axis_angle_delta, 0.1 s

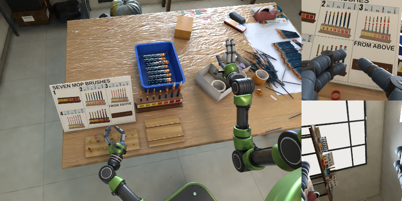R 598 -461 1160, 88 -41 26, -23 11 97, 126, tips 0 -75 146, 12 74 147, -12 74 147. L 655 181 892, 95 -30 -1, -30 -95 1, 17, tips 0 17 145, 12 -17 147, -12 -16 147. Base. Camera 195 296 1912, 41 -32 -85, -57 -82 3

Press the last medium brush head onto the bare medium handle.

right position: 0.0 0.0 0.0; rotation: -0.71 -0.47 -0.52 0.1; thumb: 0.0 0.0 0.0; index: 0.0 0.0 0.0; middle: 0.0 0.0 0.0
left position: -1.5 7.2 -1.0; rotation: 0.14 -0.38 0.91 1.1; gripper: 1.7; thumb: 0.0 0.0 0.0; index: 0.0 0.0 0.0; middle: 0.0 0.0 0.0
base: 0.0 0.0 0.0
